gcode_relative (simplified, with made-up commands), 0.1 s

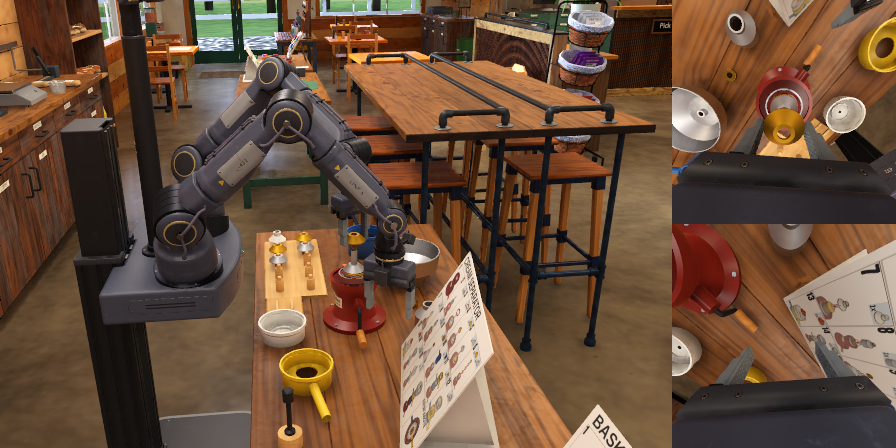R 522 -260 882, 1 0 -100, 80 -60 0, 89. L 469 -54 976, 0 0 -100, -86 -51 0, 57. Base. Camera 272 -1530 1602, 9 93 -37, 99 -11 -2

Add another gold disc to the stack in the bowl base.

T2 G91 G1 X0.4 Y-0.2 Z-6.9 A0.0 B0.0 C0.0 S51.1
